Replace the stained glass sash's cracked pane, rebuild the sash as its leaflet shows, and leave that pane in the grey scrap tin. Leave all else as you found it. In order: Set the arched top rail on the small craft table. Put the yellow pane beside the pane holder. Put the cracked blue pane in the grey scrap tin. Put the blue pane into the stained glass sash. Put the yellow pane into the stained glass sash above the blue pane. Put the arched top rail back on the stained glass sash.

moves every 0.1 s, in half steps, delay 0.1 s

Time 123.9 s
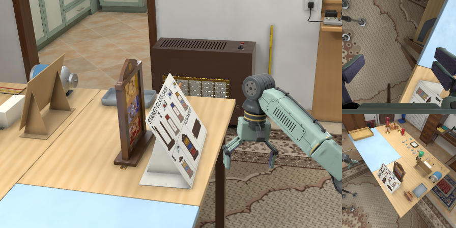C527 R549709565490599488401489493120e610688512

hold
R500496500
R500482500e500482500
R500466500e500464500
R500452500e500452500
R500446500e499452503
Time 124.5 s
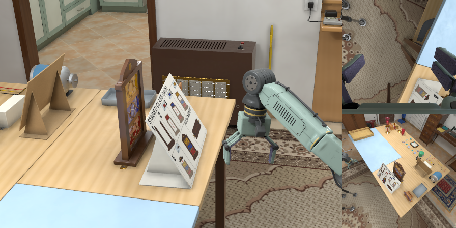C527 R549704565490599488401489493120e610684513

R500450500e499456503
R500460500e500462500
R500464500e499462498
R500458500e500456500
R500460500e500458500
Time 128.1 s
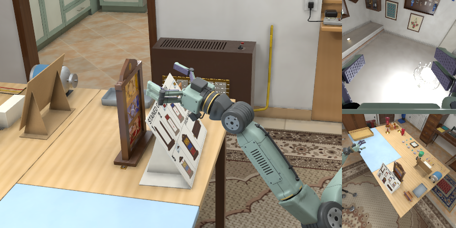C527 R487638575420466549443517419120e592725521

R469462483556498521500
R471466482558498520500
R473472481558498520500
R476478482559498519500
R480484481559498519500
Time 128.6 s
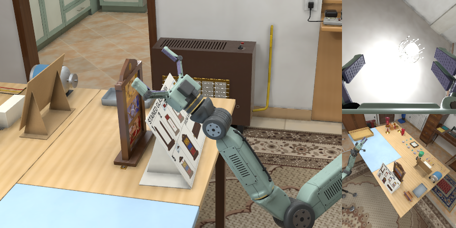C527 R479628571428434523439544435120e577740548

R484490484558498517500
R487494482558496517500
R492500482558496517500
R495504482558498517500
R497510483558498517500
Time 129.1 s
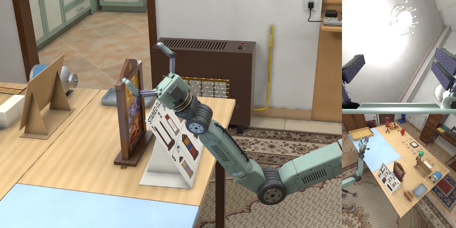C527 R476624566440421485430560461120e569741591

R502512483560496516500
R506518483562496515500
R509520483561498514500
R511526482559498515500
R513528483559496515500
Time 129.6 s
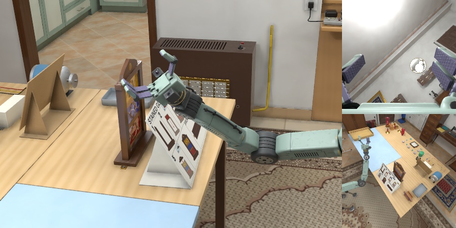C527 R477628561452431445421561492120e571725623

R517534486561494514500
R520536491561494514500
R522538494560494512500
R525538495558494513500
R527538498558492513500
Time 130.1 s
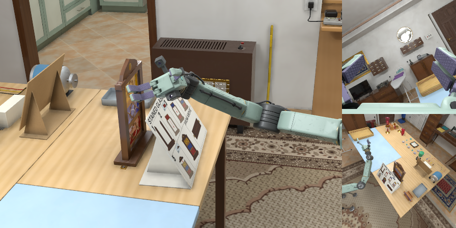C527 R482637557463463415414547518120e576706638

R527540503558492513500
R531538510560490512500
R533536518559490510500
R537534525558490508500
R540530530558488508500
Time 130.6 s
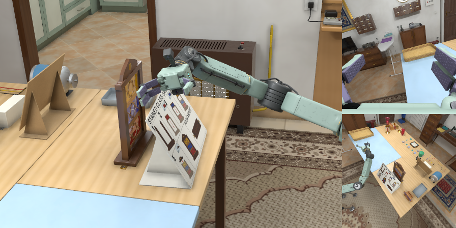C527 R489647559471507404408524530120e581687643

R543526535557488507500
R545520539556488505500
R543514542552488502500
R539508540544490500500
R529506530530492499500
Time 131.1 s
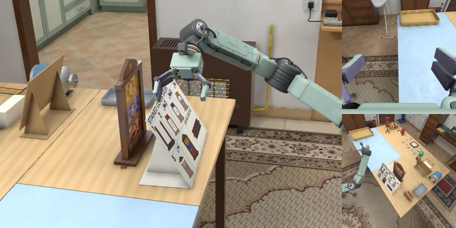C527 R500653569479551417404504527120e587669642

R518502520519494501500
R508500509512498500500
hold
hold
hold
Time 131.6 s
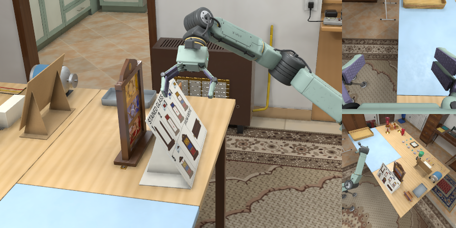C527 R505654574482565426403500524120e589663641

hold
B504499500
B511496500
B519493499
B527490499
B535488499
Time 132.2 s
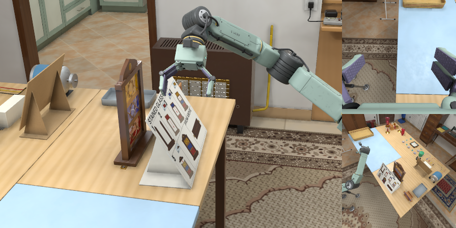C527 R503654577482565426403500524120e588663645

B542486499
B548483498
B553481498
B559479498
B563478498
